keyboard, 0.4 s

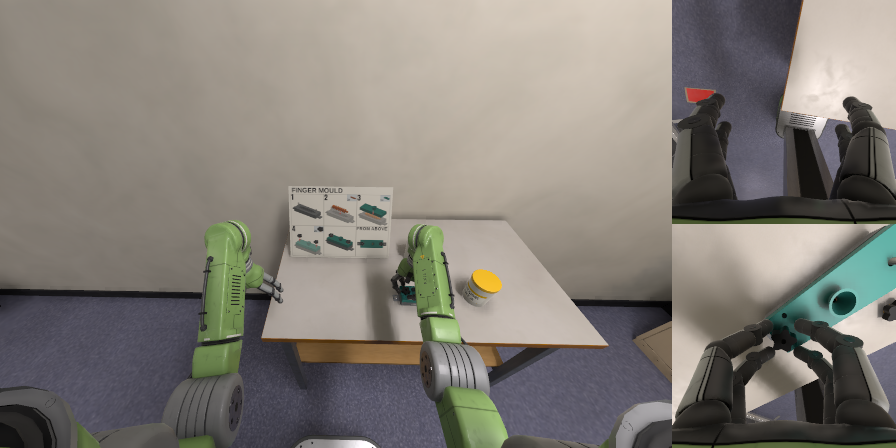R 246 694 430, 0 100 0, 80 0 -60, 22, tips 18 -19 147, 18 19 147, -18 19 147, -18 -19 147. L -244 615 354, 0 100 0, 99 0 14, 126, tips 18 74 147, 18 -74 147, -18 -74 147, -18 74 147. Base. Camera 753, 0 67 74, 100 0 0

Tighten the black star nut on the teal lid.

R> f1 q30
